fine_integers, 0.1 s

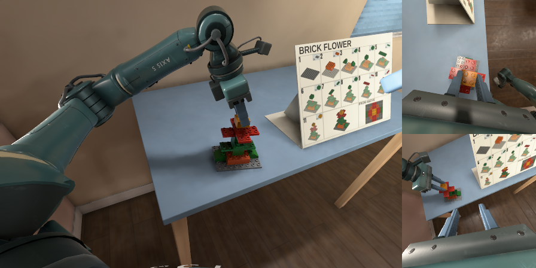R 427 -88 312, 45 38 -81, 63 -77 -1, 46. L 482 131 148, 21 -31 -93, -82 -57 1, 30. Base. Head 29 40. Camera 104 40 412, 67 36 -65, 48 -88 0
42669,-8850,31153,-26359,-9410,-8566,4635,48216,13068,14780,25826,-13489,5045,3035,0,0,0,4980,7058

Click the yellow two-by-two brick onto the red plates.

42669,-8850,31153,-26360,-9410,-8566,4635,48167,13156,13880,25829,-13484,5049,0,0,0,0,4979,7058
